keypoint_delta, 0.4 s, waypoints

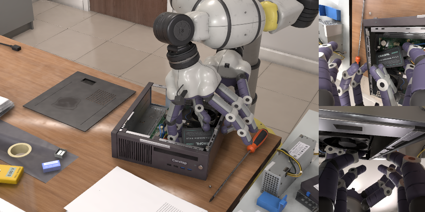R 188 825 1173, -20 50 -84, 98 4 -21, 30, tips 30 -31 234, 29 25 233, -29 32 234, -29 -32 234. L 168 841 1134, 36 93 -12, -85 37 37, 196, tips 29 106 237, 29 -115 234, -29 -116 234, -29 115 234. Camera 930, 1 55 84, 100 -2 0

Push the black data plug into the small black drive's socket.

R493501500512500497483500503t501500500i500490496m500501500r500500500 L499504500503504503508491497t500505499m500501500r500499501
